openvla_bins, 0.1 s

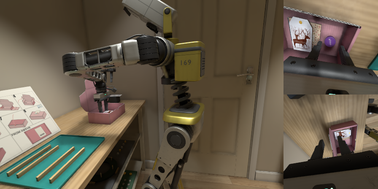R -266 -108 1107, 1 100 4, 96 0 -29, 40. L -247 103 903, 5 98 21, -30 21 -93, 52. Base. Camera 1141, -6 -98 -20

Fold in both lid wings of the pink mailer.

128 128 128 128 128 128 93 125 112 117 132 144 131 120 128 128 128
